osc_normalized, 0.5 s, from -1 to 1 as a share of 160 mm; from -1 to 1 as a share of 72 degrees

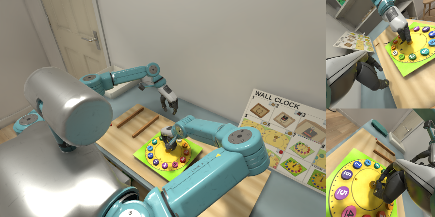R 478 -8 72, 0 1 -100, 31 95 0, 3, tips 18 33 107, 18 57 108, 6 45 63. L 626 101 125, 0 0 -100, -8 100 0, 19, tips 15 -23 124, 15 -71 125, 6 -43 74. Base. Camera -8 -421 801, 58 52 -62, 64 -77 -4

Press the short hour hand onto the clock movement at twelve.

[-0.007, 0.007, -0.044, -0.007, 0.000, 0.000, 0.99, 0.000, 0.000, 0.000, 0.000, 0.000, 0.000, 0.000, 0.000, 0.000, 0.000, 0.000, 0.000, 0.000, 0.000, 0.000, 0.61, 0.000, 0.000, 0.000, 0.000, 0.000, 0.000, 0.000, 0.000, 0.000, 0.000, 0.000, 0.000]
